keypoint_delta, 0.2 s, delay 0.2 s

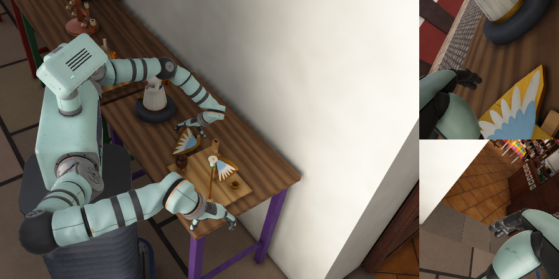R 66 944 585, 0 100 0, 99 0 15, 81, tips 13 -10 103, 18 89 104, 3 90 105. L 5 1391 1337, -4 100 -4, 97 3 -23, 81, tips 13 25 94, 18 -104 95, 3 -105 96. Base. Camera 1433, 5 73 69, 100 -6 0

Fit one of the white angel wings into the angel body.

R499500500 L498510501502500500502501500t500500499i500500500m500500500 B500500500
